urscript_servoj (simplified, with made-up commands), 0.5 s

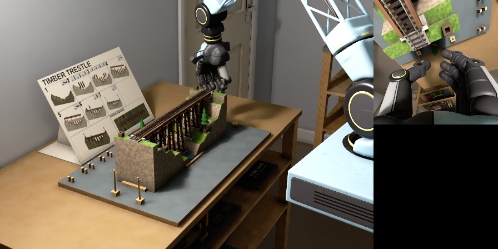R joints 20 41 -3 92 -10 44 3, 739 -308 160, 1 -16 -99, 95 -31 5, 22, tips 0 -24 176, 30 21 178, 0 21 178, -30 21 178. Torso joints 582. Base. Camera -278 1166 834, 56 -72 -42, -79 -61 -1
servoj([0.3414, 0.7086, -0.0438, 1.6042, -0.1698, 0.7725, 0.0595])
rq_move(218)
set_thumb([0.000, -0.024, 0.176])
set_index([0.030, 0.021, 0.178])
set_middle([0.000, 0.021, 0.178])
set_ring([-0.030, 0.021, 0.178])
set_torso([0.582])
set_base([0.000, 0.000, 0.0000])

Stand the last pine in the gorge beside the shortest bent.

servoj([0.3214, 0.7631, -0.0663, 1.5967, -0.1905, 0.7431, 0.1557])
set_index([0.030, 0.022, 0.178])
